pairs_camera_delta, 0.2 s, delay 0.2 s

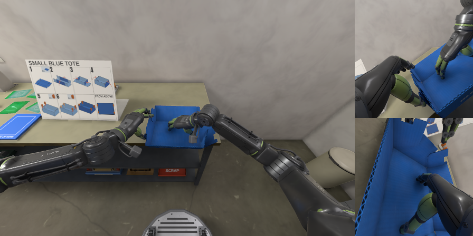R 23 82 635, 5 59 81, -90 -33 30, 96, tips 14 -23 117, 21 116 118, 4 118 119, -12 117 116, -28 114 96. L -132 34 552, 27 21 94, -24 96 -15, 91, tips 14 7 124, 20 -96 127, 4 -102 125, -13 -102 121, -27 -98 106. Base. Head 0 46. Camera 520, 0 -70 -72

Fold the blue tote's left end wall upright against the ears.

R: position x=+1 y=+8 z=+6 rotation rx=-0.4 ry=-0.4 rz=+0.2 thumb thumb_x=+5 thumb_y=+3 thumb_z=+2 index index_x=+1 index_y=-1 index_z=+1 middle middle_x=+2 middle_y=-5 middle_z=+2 ring ring_x=+0 ring_y=-1 ring_z=+0 little little_x=+0 little_y=+0 little_z=+0 | L: position x=+16 y=-2 z=+2 rotation rx=-1.8 ry=+1.2 rz=+2.0 grip=-5 thumb thumb_x=+3 thumb_y=-5 thumb_z=+2 index index_x=+0 index_y=-4 index_z=-1 middle middle_x=+0 middle_y=+0 middle_z=+0 ring ring_x=+0 ring_y=+0 ring_z=+0 little little_x=-1 little_y=-4 little_z=-1 | base forward=+0 left=+0 turn_left=+0.0
